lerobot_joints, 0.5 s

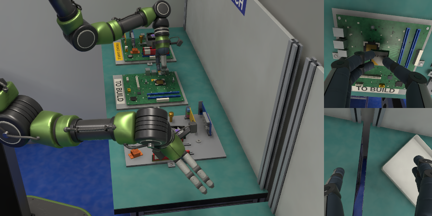R joints -3 22 82 38 -92 49, 697 -105 167, 60 13 -79, 52 -81 26, 126, tips 0 -75 146, 12 74 147, -12 74 147. L joints 50 16 83 40 -112 76, 426 528 86, 1 0 -100, 43 -90 0, 14, tips 0 17 145, 12 -14 146, -12 -14 146. Torso joints 712. Base. Camera 806 -868 920, -21 79 -58, 96 27 2
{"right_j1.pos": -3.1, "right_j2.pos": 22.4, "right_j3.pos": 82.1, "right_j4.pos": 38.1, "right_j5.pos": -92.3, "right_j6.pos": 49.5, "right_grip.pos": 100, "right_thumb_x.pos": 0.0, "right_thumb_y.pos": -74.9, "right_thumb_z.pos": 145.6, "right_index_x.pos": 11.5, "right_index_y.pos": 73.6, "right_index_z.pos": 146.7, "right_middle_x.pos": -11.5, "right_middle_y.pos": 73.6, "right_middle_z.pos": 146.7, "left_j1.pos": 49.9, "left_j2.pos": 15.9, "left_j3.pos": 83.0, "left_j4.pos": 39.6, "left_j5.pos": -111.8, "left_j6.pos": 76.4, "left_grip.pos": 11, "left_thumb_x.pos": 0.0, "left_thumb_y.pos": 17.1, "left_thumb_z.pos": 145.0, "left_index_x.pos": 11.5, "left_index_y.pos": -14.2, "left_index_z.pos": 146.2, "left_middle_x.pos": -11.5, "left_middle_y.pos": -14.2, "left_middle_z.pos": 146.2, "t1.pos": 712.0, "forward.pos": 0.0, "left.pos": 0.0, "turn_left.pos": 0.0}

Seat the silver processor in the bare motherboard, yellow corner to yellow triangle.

{"right_j1.pos": -3.1, "right_j2.pos": 22.4, "right_j3.pos": 82.1, "right_j4.pos": 38.1, "right_j5.pos": -92.3, "right_j6.pos": 49.5, "right_grip.pos": 100, "right_thumb_x.pos": 0.0, "right_thumb_y.pos": -74.8, "right_thumb_z.pos": 145.6, "right_index_x.pos": 11.5, "right_index_y.pos": 73.6, "right_index_z.pos": 146.8, "right_middle_x.pos": -11.5, "right_middle_y.pos": 73.6, "right_middle_z.pos": 146.8, "left_j1.pos": 52.2, "left_j2.pos": 17.0, "left_j3.pos": 73.5, "left_j4.pos": 36.9, "left_j5.pos": -107.4, "left_j6.pos": 68.8, "left_grip.pos": 0, "left_thumb_x.pos": 0.0, "left_thumb_y.pos": 6.9, "left_thumb_z.pos": 141.0, "left_index_x.pos": 11.5, "left_index_y.pos": -6.5, "left_index_z.pos": 143.2, "left_middle_x.pos": -11.5, "left_middle_y.pos": -6.5, "left_middle_z.pos": 143.2, "t1.pos": 712.0, "forward.pos": 0.0, "left.pos": 0.0, "turn_left.pos": 0.0}
